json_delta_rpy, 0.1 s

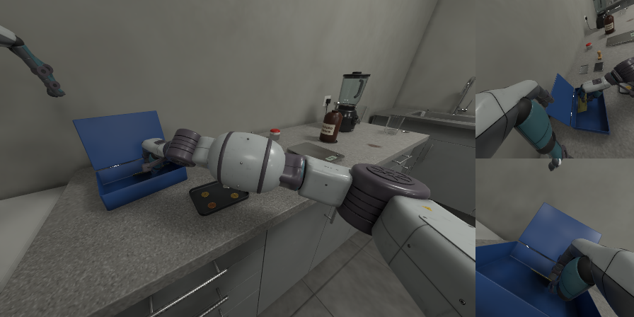R 687 459 957, 19 49 -85, 43 74 52, 1, tips 22 46 153, 30 68 155, 6 68 154. L 507 583 1229, 0 0 -100, -100 0 0, 119, tips 21 14 152, 30 -130 154, 6 -130 154. Head 14 27. Camera 268 23 1254, 86 22 -45, 25 -97 0

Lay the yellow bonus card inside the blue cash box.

{"right": {"position": {"x": -1.0, "y": -1.4, "z": -2.5}, "rotation": {"roll": -1.1, "pitch": 0.7, "yaw": 0.0}, "grip": 0.02, "thumb": {"thumb_x": -0.1, "thumb_y": -2.7, "thumb_z": -0.2}, "index": {"index_x": 0.0, "index_y": 2.5, "index_z": 0.0}, "middle": {"middle_x": 0.0, "middle_y": 2.2, "middle_z": 0.0}}}
